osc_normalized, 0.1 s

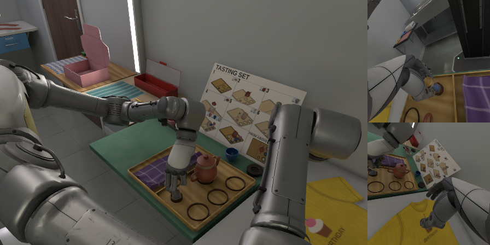R 625 -358 212, 1 1 -100, 59 81 1, 65, tips 12 11 134, 26 91 135, 7 92 135, -11 43 71. L 455 -98 64, -1 -1 -100, 75 66 -2, 23, tips 15 -30 134, 26 -69 135, 7 -69 135, -11 -47 60. Base. Camera 144 -686 698, 43 74 -52, 86 -52 -2

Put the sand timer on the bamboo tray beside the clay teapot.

[0.019, 0.027, 0.031, 0.000, 0.000, 0.028, -0.26, 0.000, 0.000, 0.000, 0.000, 0.000, 0.000, 0.000, 0.000, 0.000, 0.000, 0.000, 0.000, 0.001, 0.001, 0.008, 0.000, 0.000, 0.000, 0.82, 0.000, 0.037, 0.019, 0.006, -0.019, 0.012, 0.000, -0.006, 0.006, 0.000, 0.000, 0.000, 0.000, 0.000, 0.000]
